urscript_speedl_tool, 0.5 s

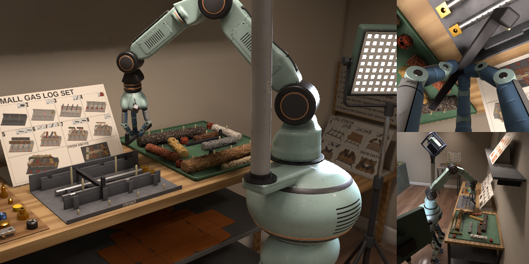R -200 491 1550, 5 100 7, -95 3 31, 8, tips 0 -16 147, 7 7 144, -8 7 145. Base. Camera 636, 1 30 95, 100 -3 0

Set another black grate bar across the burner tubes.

speedl(in_tool([0.200, 0.023, 0.035, 0.06, 0.00, -1.44]), a=5)
rq_move(255)
set_thumb([0.000, 0.000, 0.000])
set_index([0.000, 0.000, 0.000])
set_middle([0.000, 0.000, 0.000])
set_base([0.000, 0.000, 0.000])
